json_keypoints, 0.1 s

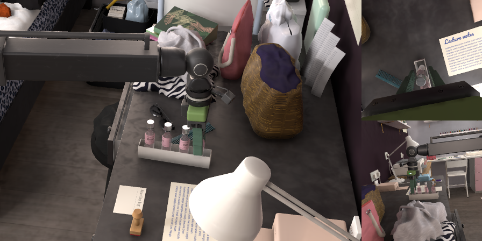R 42 -882 65, -2 -9 -100, -97 24 -1, 44. Camera -1209 -650 1082, 80 -11 -60, -8 -99 7
{"arm": {"points": [44.0, -870.9, 184.2, 72.8, -889.7, 64.9, 11.1, -874.3, 64.5]}}

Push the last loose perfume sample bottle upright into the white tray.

{"arm": {"points": [44.3, -871.4, 186.9, 73.0, -890.0, 67.6, 11.3, -874.6, 67.2]}}
